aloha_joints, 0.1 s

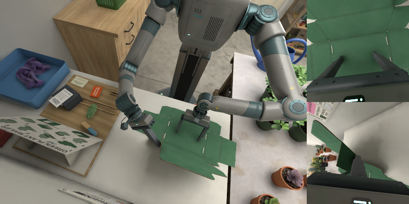R joints 38 16 -26 90 63 -78 40, 700 -30 137, 26 72 -65, 0 -67 -74, 0. L joints 71 32 -103 116 44 -77 93, 549 116 18, 34 0 -94, -1 -100 0, 120. Torso joints 808. Base. Camera 929 -10 875, -51 -14 -85, -35 94 5
[1.237, 0.563, -1.805, 2.031, 0.772, -1.347, 1.622, 0.94, 0.664, 0.288, -0.455, 1.576, 1.105, -1.359, 0.692, 0.00, 0.808, 0.000, 0.000, 0.000]

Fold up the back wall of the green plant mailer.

[1.247, 0.550, -1.793, 1.957, 0.906, -1.312, 1.541, 0.94, 0.755, 0.233, -0.474, 1.274, 1.146, -1.318, 0.505, 0.00, 0.807, 0.000, 0.000, 0.000]
